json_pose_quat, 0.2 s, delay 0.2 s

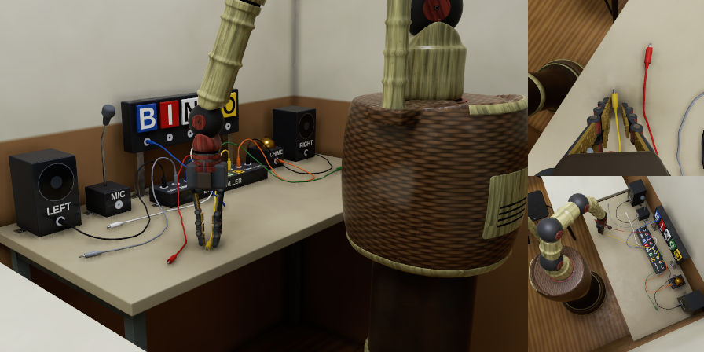R 362 364 802, -7 6 -100, 70 71 -1, 20. Base. Camera -696 1089 1308, 73 -62 -27, -65 -76 0
{"arm": {"position": [0.362, 0.364, 0.802], "rotation": [0.043, -0.379, -0.924, -0.012], "gripper": 0.020}, "base": [0.000, 0.000, 0.000]}

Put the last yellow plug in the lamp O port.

{"arm": {"position": [0.361, 0.364, 0.795], "rotation": [0.039, -0.379, -0.924, -0.017], "gripper": 0.000}, "base": [0.000, 0.000, -0.001]}
